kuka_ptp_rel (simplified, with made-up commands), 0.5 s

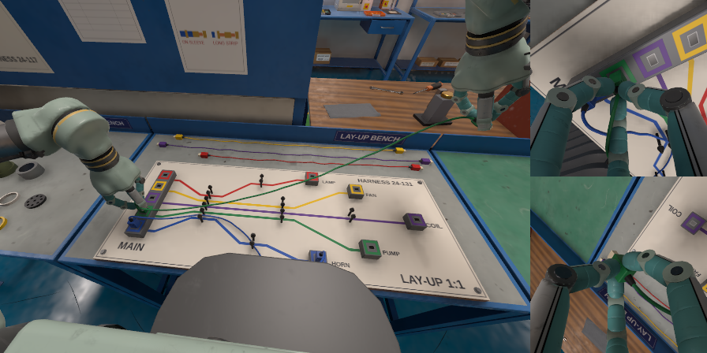R joints 135 38 -126 94 -133 135 80, 488 -386 1121, 0 -55 -83, -1 83 -55, 8, tips 0 -7 143, 14 5 146, -14 4 146. L joints 109 75 -111 125 -120 102 18, 362 370 899, -1 0 -100, 100 0 -1, 7, tips 0 8 145, 12 -7 147, -11 -7 147. Torso joints 308. Base. Camera 98 7 1341, 66 7 -75, 10 -99 0

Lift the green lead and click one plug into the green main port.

R: PTP_REL {A1 -1.41, A2 2.09, A3 0.07, A4 1.66, A5 -1.06, A6 -1.39, A7 1.55}
R: GRIP(0.0)
R: SET_thumb({thumb_x 0.0, thumb_y -2.5, thumb_z 1.8})
R: SET_index({index_x 1.5, index_y 1.6, index_z 1.5})
R: SET_middle({middle_x -1.9, middle_y 0.7, middle_z 1.5})
L: PTP_REL {A1 1.78, A2 0.31, A3 0.72, A4 0.73, A5 0.50, A6 2.40, A7 -0.79}
L: GRIP(0.0)
L: SET_thumb({thumb_x 0.0, thumb_y 13.7, thumb_z 4.9})
L: SET_index({index_x 15.8, index_y -9.5, index_z 7.9})
L: SET_middle({middle_x -15.5, middle_y -9.5, middle_z 7.8})
